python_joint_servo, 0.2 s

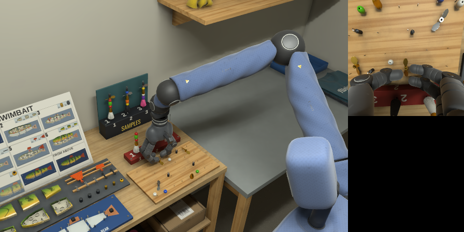R joints 132 12 -121 103 -61 35 92, 711 40 912, 0 0 -100, 6 100 0, 12, tips 0 -18 158, 15 17 160, -15 16 160. Torso joints 440. Base. Camera -211 671 1937, 65 -49 -59, -57 -82 5
arm.servo_j([2.303, 0.218, -2.103, 1.803, -1.068, 0.614, 1.613])
arm.gripper.move(0.012)
arm.move_thumb(0.000, -0.018, 0.158)
arm.move_index(0.015, 0.017, 0.160)
arm.move_middle(-0.015, 0.016, 0.160)
torso.move(0.440)
base.move(0.000, 0.000, 0.000)

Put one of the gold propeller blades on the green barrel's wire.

arm.servo_j([2.285, 0.219, -2.104, 1.810, -1.063, 0.593, 1.620])
arm.move_thumb(0.000, -0.018, 0.159)
arm.move_index(0.015, 0.017, 0.161)
arm.move_middle(-0.015, 0.016, 0.161)
